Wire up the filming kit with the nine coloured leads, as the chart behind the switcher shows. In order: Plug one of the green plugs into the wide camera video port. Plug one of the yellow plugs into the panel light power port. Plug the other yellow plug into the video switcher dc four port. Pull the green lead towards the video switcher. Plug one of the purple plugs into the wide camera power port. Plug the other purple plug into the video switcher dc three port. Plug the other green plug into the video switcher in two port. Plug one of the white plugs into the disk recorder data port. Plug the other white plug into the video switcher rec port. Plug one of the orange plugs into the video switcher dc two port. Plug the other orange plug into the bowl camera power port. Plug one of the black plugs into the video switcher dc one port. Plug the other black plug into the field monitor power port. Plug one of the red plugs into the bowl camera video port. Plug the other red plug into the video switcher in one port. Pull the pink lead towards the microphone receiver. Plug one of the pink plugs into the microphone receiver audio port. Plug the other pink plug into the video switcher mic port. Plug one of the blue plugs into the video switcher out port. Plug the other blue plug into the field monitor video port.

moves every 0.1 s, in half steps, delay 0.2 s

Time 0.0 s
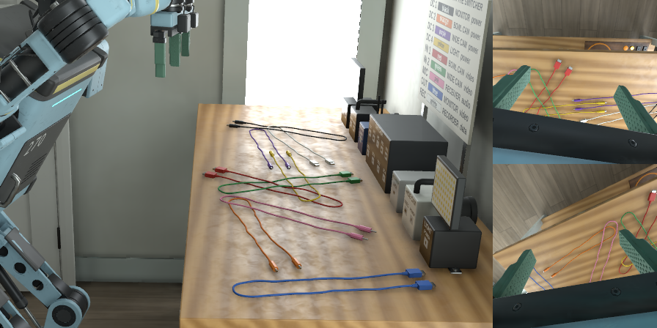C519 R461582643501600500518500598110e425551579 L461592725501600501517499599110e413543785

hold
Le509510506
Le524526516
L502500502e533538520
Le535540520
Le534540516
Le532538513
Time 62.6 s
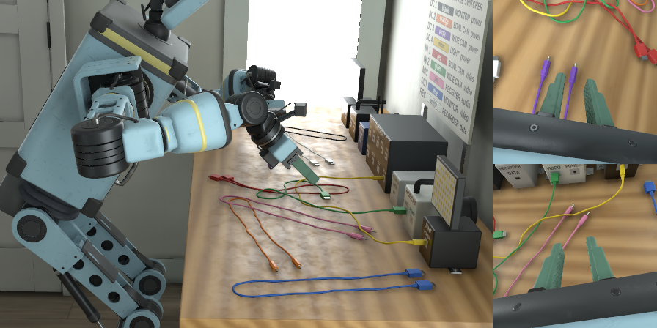C519 R541631615569571516523500403030e438602568 L524654741513571431401501483026e472651829

hold
L502500502500500500500
L502500500e502488508
R502498502 L500500500e503482514
Le501482514
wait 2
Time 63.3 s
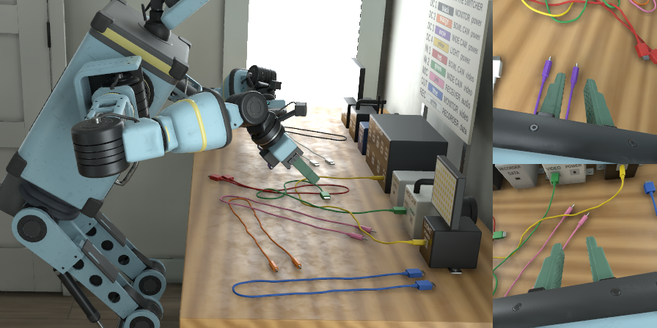C519 R542631615569571516523500403030e438602568 L524654741513571431401501483026e472649831

L500502500
hold
hold
L500504500
L500510500
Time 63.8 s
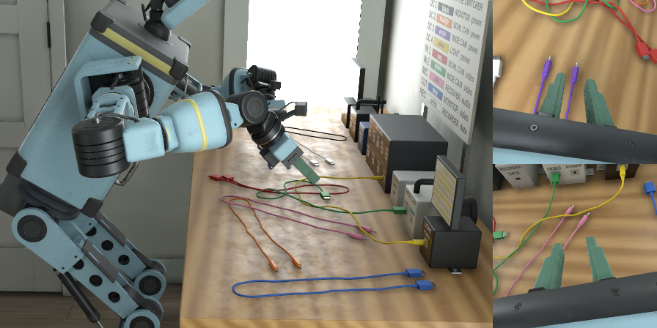C519 R542631615569571516523500403030e438602568 L524654741513571431401501483026e472648832

L500512500
L500512500
L500512500
L500512500
hold
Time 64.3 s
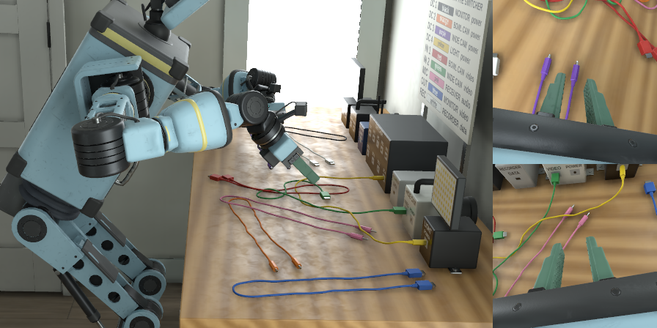C519 R542631615569571516523500403030e438602568 L524656741513571431401501483026e471649832

L500504500
L500502500500500500474
hold
hold
hold
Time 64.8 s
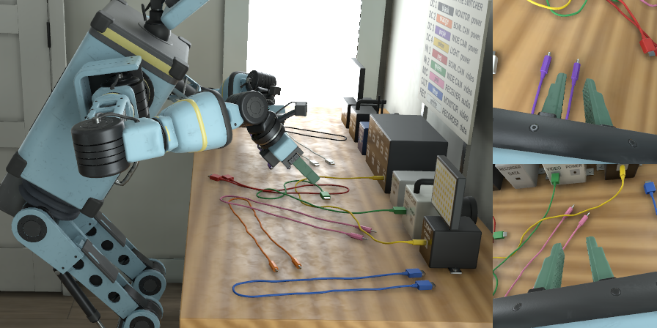C519 R542631615569571516523500403030e438602568 L524658741513571431401501483016e470650832

hold
hold
L500500500500500500509
hold
hold
hold
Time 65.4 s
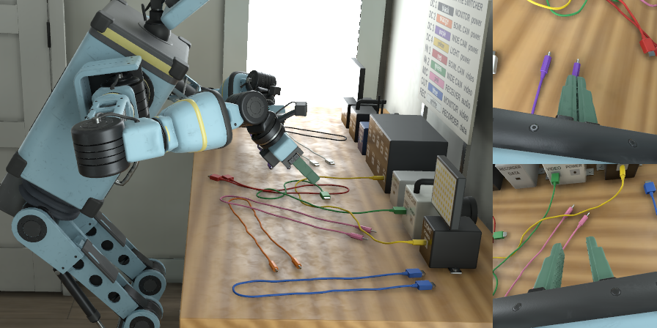C519 R542631615569571516523500403030e438602568 L524658741513571431401501483007e470650832

L500496500
L500480502
L498466506500500500530
L495458522500502500500
L493460534500504502500
L493474534
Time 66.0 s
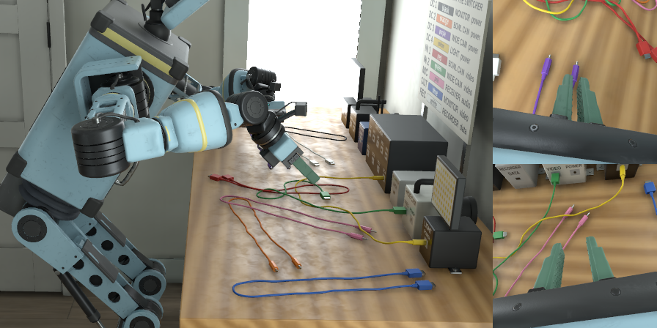C519 R542631615569571516523500403030e438602568 L524653742512571431401501483019e472647833

L495488526500502500500
L497496514
hold
hold
L500502498500502500488
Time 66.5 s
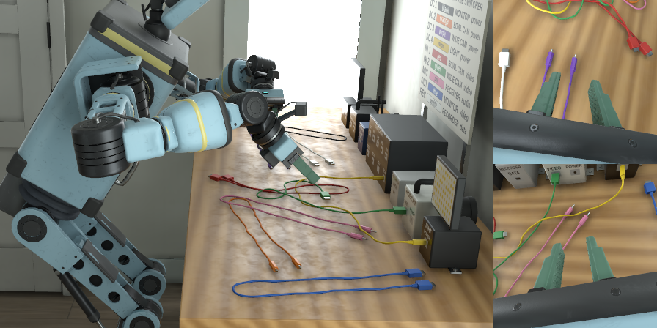C519 R541631615569571516523500403030e438602568 L522647749511571430401500485038e470644837

L501508488
L503514478
L506524464498498502500
L508534452
L506542450500500500500
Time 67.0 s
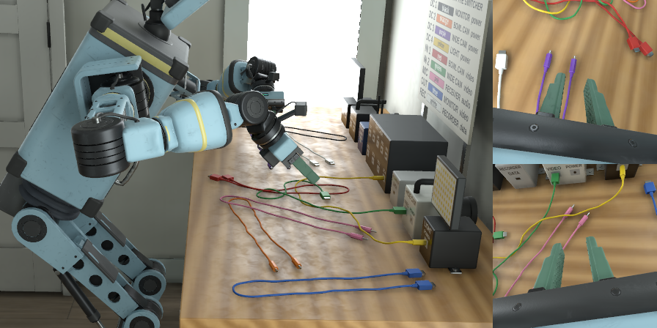C519 R541631615569571516523500403030e438602568 L523649747510571430401500486026e471645835

L506546456
L505544468
L503538478
L497530484498500502500
R500498502 L500500502500500500500
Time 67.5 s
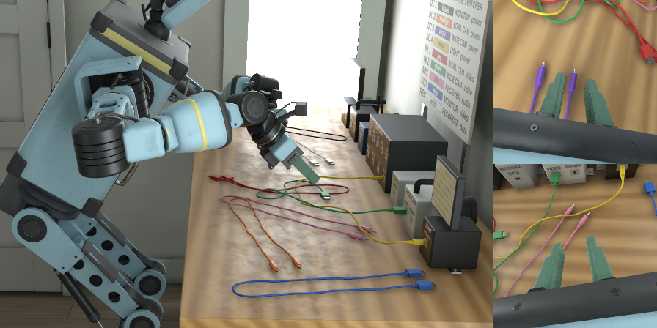C519 R542631615569571516523500403030e438602568 L525659736511571430401501485026e473651828

hold
hold
hold
hold
L500500500500500500500
Le504488508
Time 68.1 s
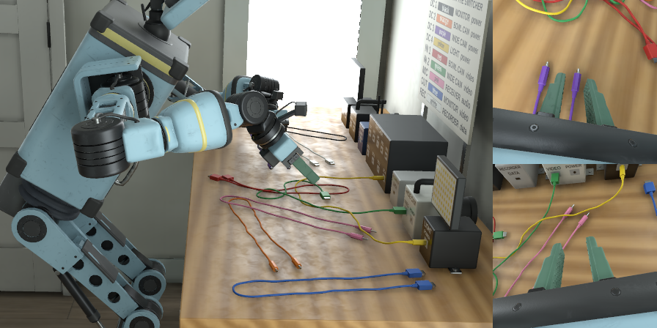C519 R541631615569571516523500403030e438602568 L526660736512571431401501485026e473651828

Le505480514
hold
hold
hold
hold
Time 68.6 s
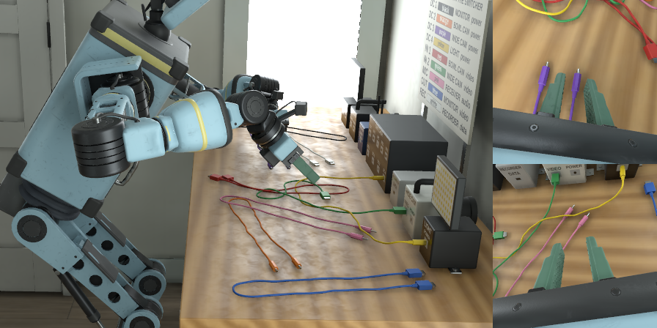C519 R542631615569571516523500403030e438602568 L526660736512571431401501485026e474649829

hold
L500502500
L500506500
L500510500
L500512500
L500512500
L500512500
L500510500
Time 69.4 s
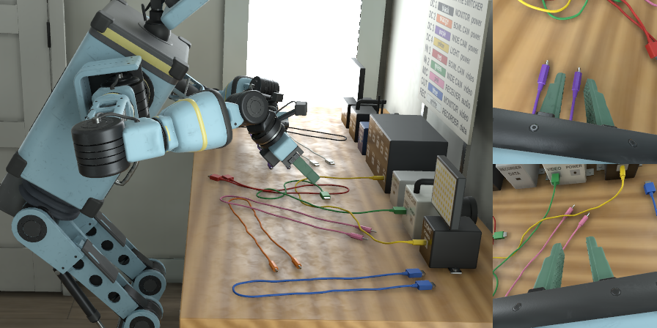C519 R542631615569571516523500403030e438602568 L526661736512571431401501485026e473649829

L500506500
L500504500
L500502500500500500474
hold
hold
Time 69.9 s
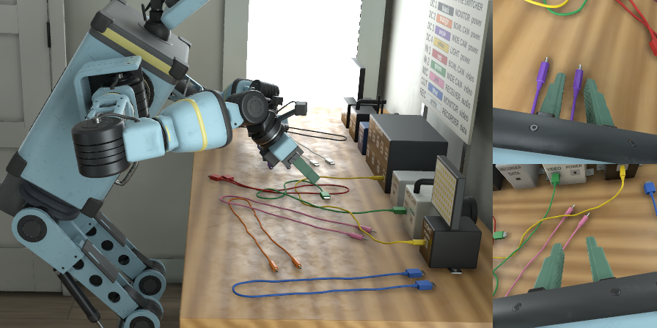C519 R542631615569571516523500403030e438602568 L526664736512571431401501485026e473650829

hold
hold
hold
L500500500500500500509
hold
hold
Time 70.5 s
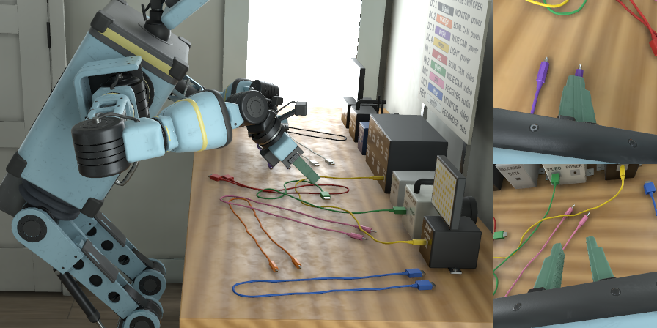C519 R542631615569571516523500403030e438602568 L526664736512571431401501485000e473650829

hold
L500494500
L500478502
L498462510500500500530
L493448526
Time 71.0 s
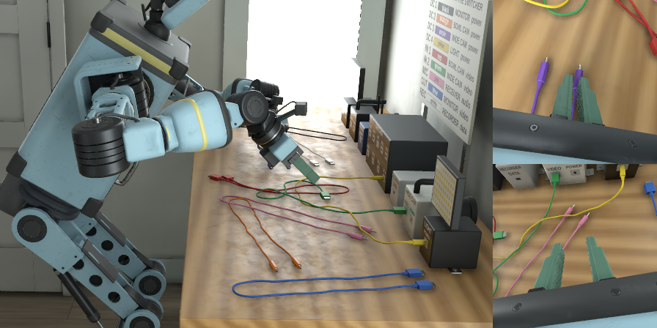C519 R542631615569571516523500403030e438602568 L526663736512571431401501485008e473650829

L490444540
L488452548498500502500
L488466546
L491480534
L495488522
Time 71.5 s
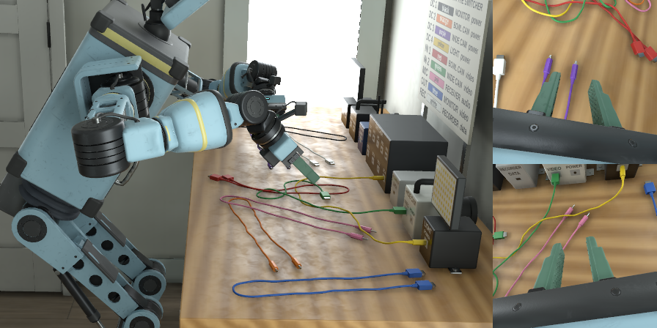C519 R542631615569571516523500403030e438602568 L523650745511571430401500484038e472644835

L498494510
hold
hold
L502508490500500500488
L505518478
